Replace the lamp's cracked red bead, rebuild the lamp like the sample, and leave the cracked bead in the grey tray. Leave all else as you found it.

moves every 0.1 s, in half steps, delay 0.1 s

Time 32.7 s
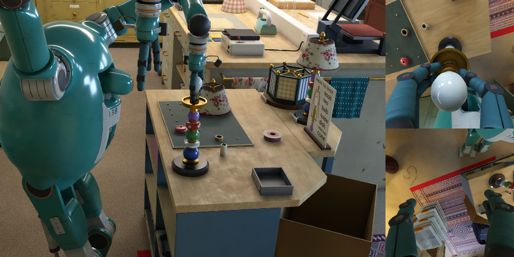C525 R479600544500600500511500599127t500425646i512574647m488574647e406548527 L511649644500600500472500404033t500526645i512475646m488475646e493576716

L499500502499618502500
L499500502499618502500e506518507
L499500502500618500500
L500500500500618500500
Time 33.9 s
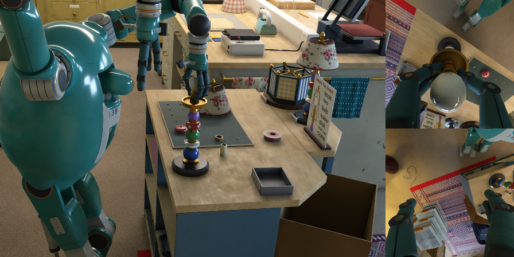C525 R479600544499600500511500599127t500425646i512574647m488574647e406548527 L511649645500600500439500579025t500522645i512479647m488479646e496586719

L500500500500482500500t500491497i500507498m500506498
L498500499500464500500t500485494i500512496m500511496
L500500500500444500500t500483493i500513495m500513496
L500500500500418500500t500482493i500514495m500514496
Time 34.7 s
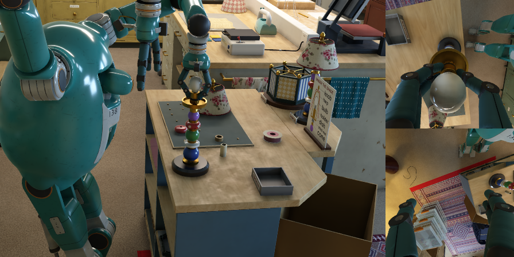C525 R478600544500600500511500599127t500425646i512574647m488574647e406548527 L511649645500600500400500495022t500520645i512481646m488481646e495582718

L500500500500382500500
L500500500500382500500
L502498501500382500500e493478492
L502500501500384500500
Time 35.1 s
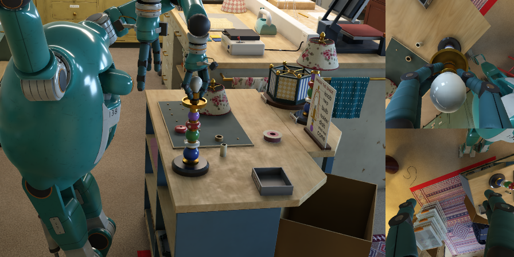C525 R479600544500600500511500599127t500425646i512574647m488574647e406548527 L511649644500600500440500420022t500520645i512481646m488481646e494579717

L499500502500384500500
L499500502500382500500e491478491
L499500502500382500500
L499500502500384500500e489474490
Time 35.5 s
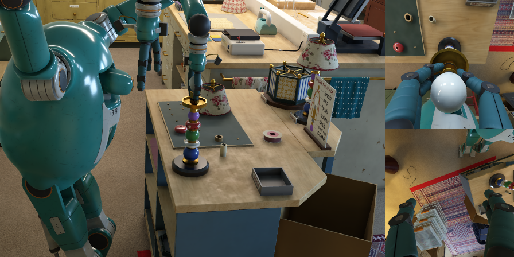C525 R479600544499600500511500599127t500425646i512574647m488574647e406548527 L512649644500600500523500403022t500520645i512481646m488481646e492574715

L499500502499382502500
L497500501499382502500
L497500501502382501500e488474488
L497500501502384501500
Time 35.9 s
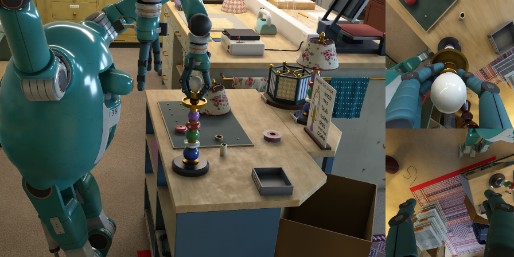C525 R479600544499600500511500599127t500425646i512574647m488574647e406548527 L512649645500600500594500466022t500520645i512482646m488481646e490568713

L497500501500384500500
L497500501500382500500e485470484
L497500501500382500500
L496498498500382500500
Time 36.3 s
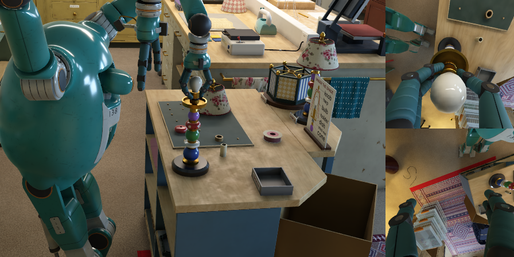C525 R479600544499600500511500599127t500425646i512574647m488574647e406548527 L512649645500600500591500541022t500520645i512482646m488481646e487564711

L496498498500384500500
L498500499500384500500e482468474
L498500499500388500500
L498498499500412500500
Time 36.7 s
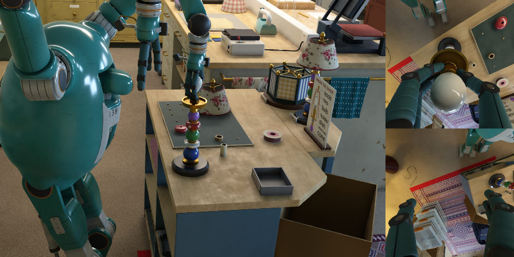C525 R479599544499600500511500599127t500425646i512574647m488574647e406548527 L512649645500600500528500596022t500520645i512482646m488481646e484557706

L498498499500442500500
L498500499500470500500
hold
hold
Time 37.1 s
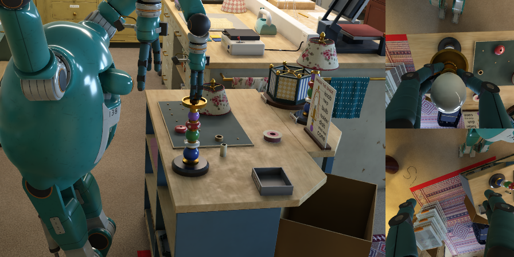C525 R479600544499600500511500599127t500425646i512574647m488574647e406548527 L511649645500600500491500600022t500520645i512482646m488481646e481554703

Lt500486495i500509497m500510496
L498500499499504502500t500495499i500503499m500504499
L498500499499510502500t500501500i500499500m500499500
L500500500500520500500t500502500i500498500m500498500
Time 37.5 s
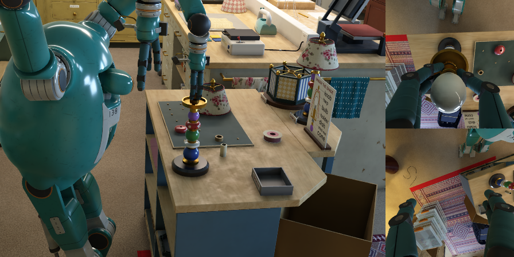C525 R479600544500600500511500599127t500425646i512574647m488574647e406548527 L511649645499600500492500600023t500521646i512481646m488480646e481554703

L500500500500542500500t500503500i500497500m500497500
L498500499500566500500t500503500i500496500m500496500
L500500500500590500500i500497500
L502500501500606500500i500497500
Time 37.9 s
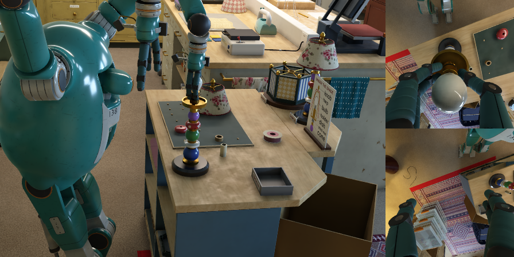C525 R478600544500600500511500599127t500425646i512574647m488574647e406548527 L511649645500600500530500595031t500524646i512477646m488477647e483556705

L502500501500612500500e516526518
L503500499500612500500t500501500
L501500498500612500500
L501500498498614499500
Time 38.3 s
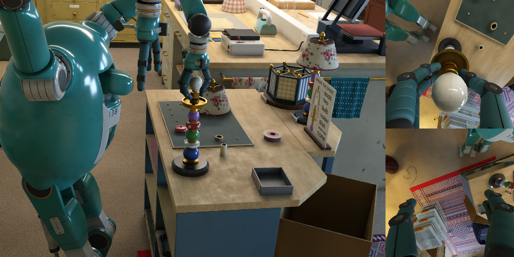C525 R479600544500600500511500599127t500425646i512574647m488574647e406548527 L512649645499600500595500532033t500526646i512475647m488475647e488564711

L500500500500614500500e510522511
L500500500500614500500
L501500498500614500500
L500504500500612500500
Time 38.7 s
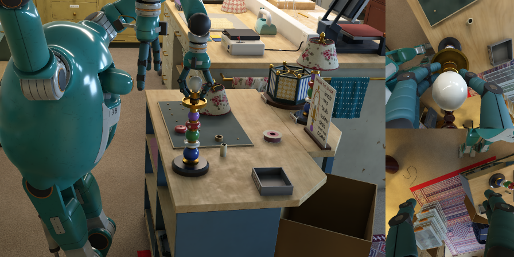C525 R478599544500600500511500599127t500425646i512574647m488574647e406548527 L511649645500600500591500459034t500526646i512475647m488475647e489567713

L500500500500612500500e509518509
L498500499500614500500
L498500499500614500500
L500498500500614500500e506518507
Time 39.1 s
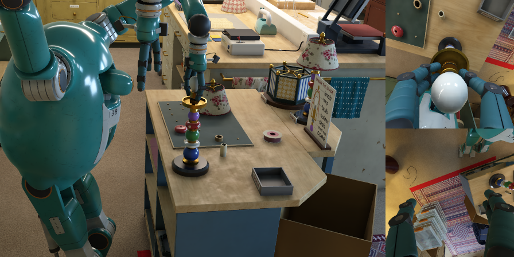C525 R479600544499600500511500599127t500425646i512574647m488574647e406548527 L511649645500600500530500405034t500526646i512475647m488475647e492573715

L500500500499614502500
L498500499500614500500
L499504502500614500500e508520506
L499500502500614500500
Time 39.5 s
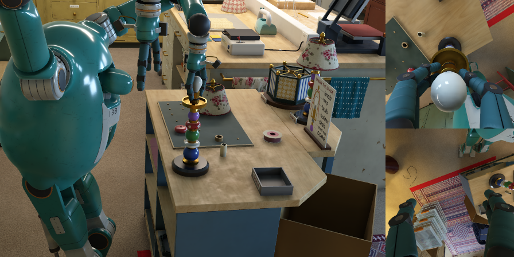C525 R479600544499600500511500599127t500425646i512574647m488574647e406548527 L511649645500600500448500415034t500526646i512475647m488475647e493577716

L500498500500614500500
L500498500500614500500e505516504
L500502500499614502500
L499500502500614500500
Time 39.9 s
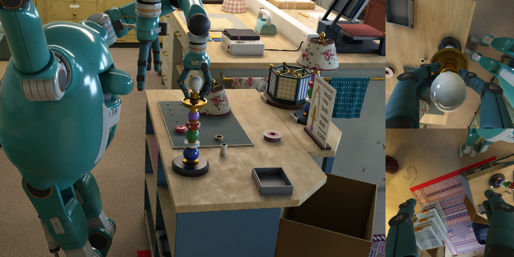C525 R478599544500600500511500599127t500425646i512574647m488574647e406548527 L511649645500600500401500483034t500526646i512475647m488475647e495581718

L499502502500614500500e505516503
L502500501500610500500t500495500i500504500m500504500
L500500500500594500500i500505500m500505500
L500500500500572500500t500494500i500505500m500505500
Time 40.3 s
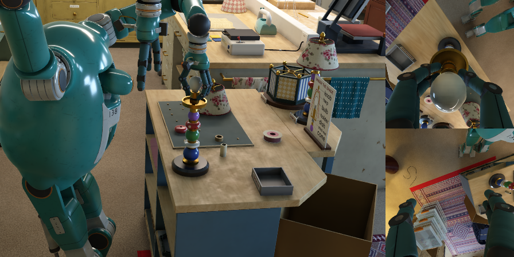C525 R479600544500600500511500599127t500425646i512574647m488574647e406548527 L511649645500600500420500560030t500524646i512477647m488477647e496585718

L500500500500540500500t500494500i500505500m500505500
L500500500t500497499i500502499m500502499
L500500500500494500500t500492497i500506498m500506498
L500500500502482501500t500486494i500511496m500510496
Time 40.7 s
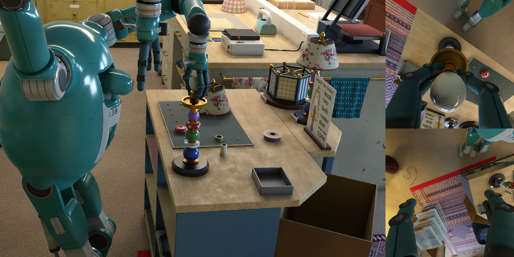C525 R479600544500600500511500599127t500425646i512574647m488574647e406548527 L511649645500600500438500578024t500521646i512479647m488480647e496587719

L498500499500464500500t500483493i500513496m500513496e497488496
L498500499500444500500t500483493i500513496m500513496
L499498497500416500500
L501498498500394500500e495482496
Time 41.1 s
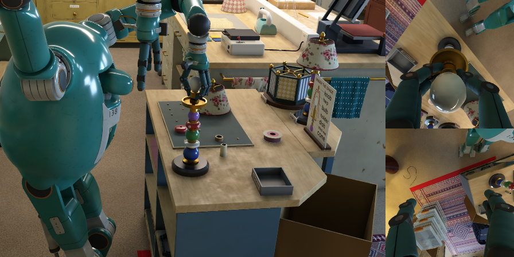C525 R479600544499600500511500599127t500425646i512574647m488574647e406548527 L511649645500600500415500553022t500519645i512480646m488481646e496585719

L501498498500386500500
L501498498500384500500
L501500498500382500500e491478496
L500500500500382500500
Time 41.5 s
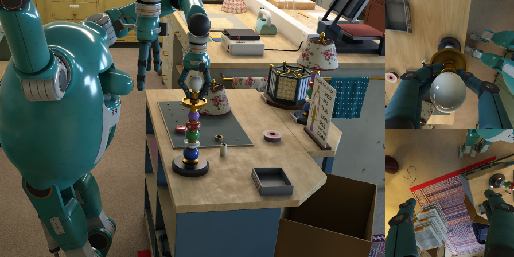C525 R478600544499600500511500599127t500425646i512574647m488574647e406548527 L511649645499600500408499461022t500519645i512481646m488481646e495581717

L500498500500382500500
L502500501500382500500e494480495
L502498501500382500500
L502498501500382500500t500485494i500511496m500511496
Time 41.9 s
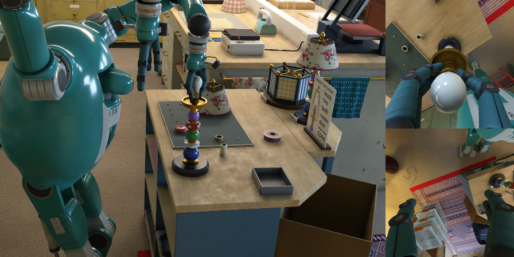C525 R479600544499600500511500599127t500425646i512574647m488574647e406548527 L511649644500600500461500408022t500519645i512481646m488481646e493577716

L501500503500382500500t500484494i500513496m500512496e491476491
L501498503500384500500t500482492i500514495m500513495
L499498502502384501500
L499498502502382501500m500513496e490476489
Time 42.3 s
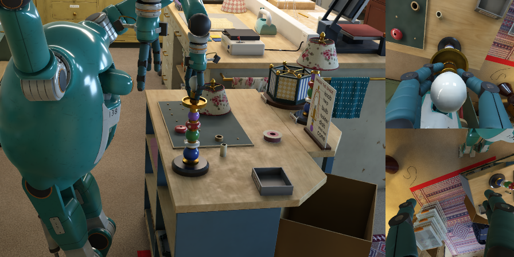C525 R479600544500600500511500599127t500425646i512574647m488574647e406548527 L512649644500600500545500411022t500520645i512481646m488481646e492573715

L499500502500382500500
L499498502500382500500
L498498504500382500500e486472487
L496498503500384500500
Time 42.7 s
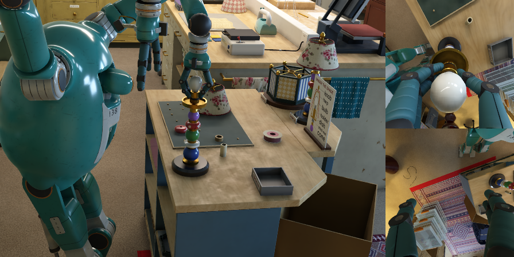C525 R479600544499600500511500599127t500425646i512574647m488574647e406548527 L512649645500600500599500489022t500520645i512481646m488481646e489566712

L497498501502384501500
L497498501502382501500
L497498501500382500500e483468481
L496498500500384500500
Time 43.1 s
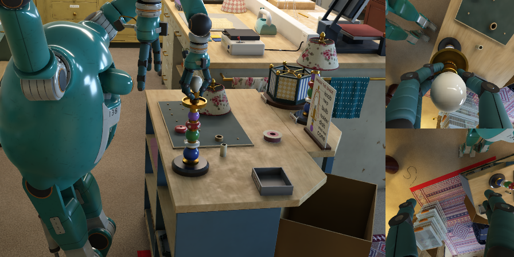C525 R479600544499600500511500599127t500425646i512574647m488574647e406548527 L512649645500600500579500561022t500520645i512481646m488481646e487563710

L496498500500384500500
L496498500500388500500
L496498498500412500500
L496498498500440500500
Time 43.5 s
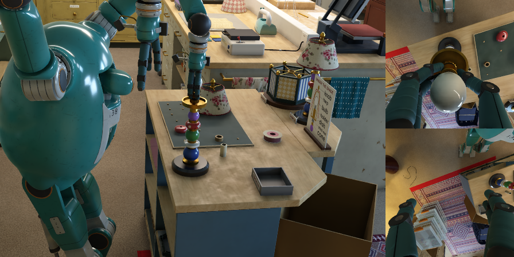C525 R479599544499600500511500599127t500425646i512574647m488574647e406548527 L512649645500600500508500600022t500520645i512481646m488481646e483556706

L498498499500470500500
hold
hold
Lt500486495i500510497m500510497
L498498499500504500500t500495499i500503499m500503499
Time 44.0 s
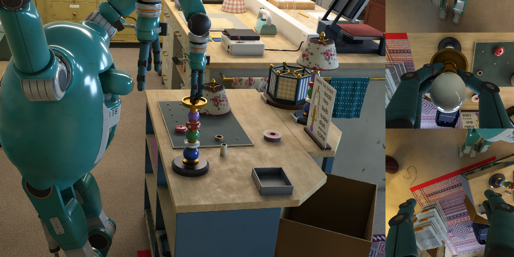C525 R479600544499600500511500599127t500425646i512574647m488574647e406548527 L512649645500600500489500599022t500520645i512481646m488481646e482554704

L498498499500510500500t500501500i500499500m500499500
L498500499500520500500t500502500i500498500m500498500
L498500499500542500500t500503500i500497500m500497500
L500500500500566500500t500503500i500496500m500496500
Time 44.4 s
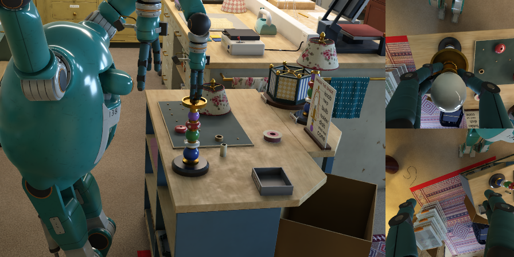C525 R479600544500600500511500599127t500425646i512574647m488574647e406548527 L511649645500600500497500600026t500522646i512479646m488480647e482555704

L502500501500590500500t500502499i500497500e513520515
L502500501500608500500
L501500498500616500500t500501500
L500500500500616500500m500499500
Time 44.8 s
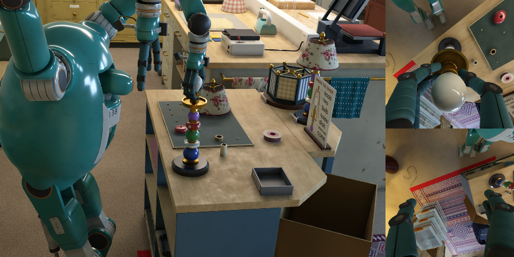C525 R479600544499600500511500599127t500425646i512574647m488574647e406548527 L511649645500600500557500582032t500525645i512476647m488476647e485559708

L502500501500616500500i500499500
L503502499500618500500e513524510
L501500498500618500500
L499500497500616500500
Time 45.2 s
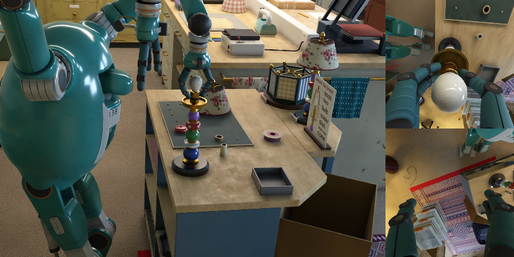C525 R478599544500600500511500599127t500425646i512574647m488574647e406548527 L512649645499600500600501498034t500526646i512475647m488475647e489566712

L500502500500616500500
L500500500500618500500e509522513
L498500499500618500500
L498500499500618500500
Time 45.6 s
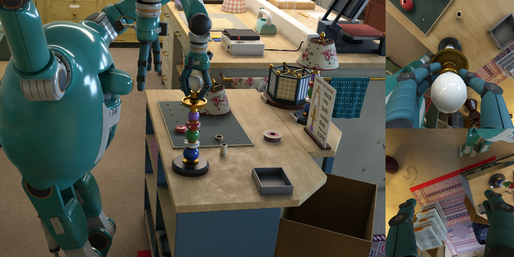C525 R479600544499600500511500599127t500425646i512574647m488574647e406548527 L512649645499600500571501430034t500526646i512475647m488475647e491571714

L498500499500618500500e507520508
L500500500500618500500
L500500500500616500500
L499502502499616502500e507518508
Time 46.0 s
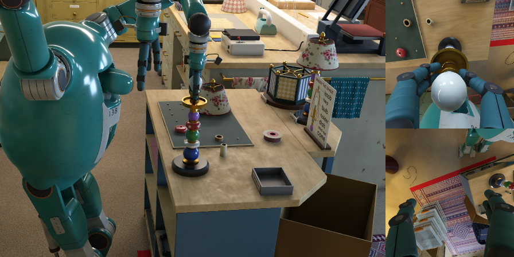C525 R478599544500600500511500599127t500425646i512574647m488574647e406548527 L511648644500600500491500400034t500526646i512475647m488475647e493575716

L499500502500618500500
L498500499500614500500t500496500i500504500m500505500
L500498500500596500500t500495500i500505500m500506500
L500500500500572500500t500495500i500505500e501508503
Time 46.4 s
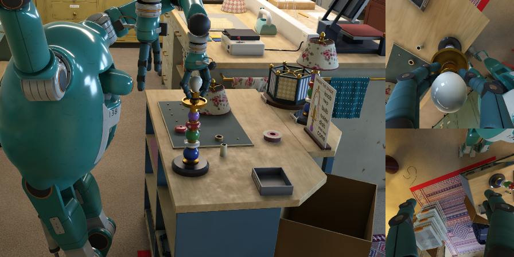C525 R479599544500600500511500599127t500425646i512574647m488574647e406548527 L511649645500600500414500450030t500524646i512477647m488477647e495581717

L500500500500540500500t500495500i500505500m500506500
L500500500t500499500i500501500m500501500
L500502500499494502500t500493497i500505498m500506498
L500500500499482502500t500486494i500510496m500511495
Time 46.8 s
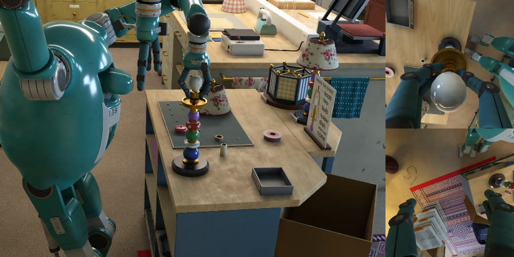C525 R478600544499600500511500599127t500425646i512574647m488574647e406548527 L511649645500600500404500473025t500522646i512479647m488480647e495581717

L500500500500464500500t500481492i500514495m500515494
L500500500501444498500
L500498500500420500500
L500498500500400500500i500512496e493478497
